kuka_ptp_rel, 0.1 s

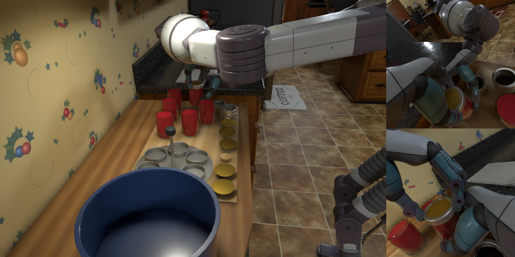R joints 78 32 -84 110 0 -73 148, 751 59 66, 52 61 -60, 76 -65 -1, 58, tips 21 18 153, 29 97 154, 5 97 154. L joints 101 33 -85 78 116 -73 -69, 755 61 137, 0 1 -100, 30 95 1, 58, tips 24 -17 153, 34 -95 155, 9 -95 154. Torso joints 495. Base. Camera 312 1083 551, 36 -79 -50, -92 -40 -4

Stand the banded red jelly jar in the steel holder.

R: PTP_REL {A1 0.01, A2 -0.08, A3 -0.01, A4 -0.03, A5 -0.01, A6 -0.08, A7 -0.03}
R: GRIP(43.2)
L: PTP_REL {A1 0.04, A2 -1.30, A3 0.18, A4 -1.78, A5 0.09, A6 -3.39, A7 -4.32}
L: GRIP(42.4)
